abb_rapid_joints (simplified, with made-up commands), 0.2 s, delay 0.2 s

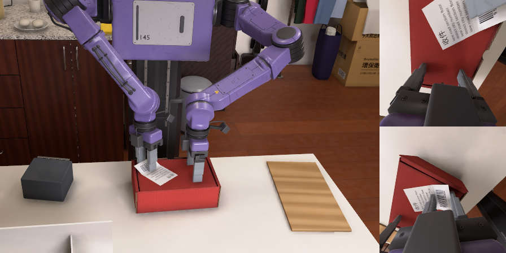R joints 112 10 38 105 87 42 -60, 441 -61 91, 9 5 -99, -74 -66 -10, 35. L joints 88 28 65 97 -76 -76 6, 473 83 91, 3 0 -100, -100 -7 -3, 80. Torso joints 830. Base. Camera 1526 -122 873, -85 15 -51, 13 99 7
T_ROB_R: MoveAbsJ [111.7,10.2,37.6,105.0,87.5,42.1,-60.0], v10, fine, tool0;
T_ROB_R: g_MoveTo 35.5;
T_ROB_L: MoveAbsJ [88.2,27.6,65.1,96.6,-75.5,-75.6,6.3], v10, fine, tool0;
T_ROB_L: g_MoveTo 79.7;
Set_torso [829.7];
Set_base [0.0,0.0,0.0];

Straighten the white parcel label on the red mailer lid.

T_ROB_R: MoveAbsJ [113.5,11.3,35.9,108.9,80.1,36.5,-50.1], v80, fine, tool0;
T_ROB_L: MoveAbsJ [87.9,27.5,65.0,96.4,-75.8,-75.3,6.2], v10, fine, tool0;
T_ROB_L: g_MoveTo 79.8;
Set_base [0.1,0.0,0.0];
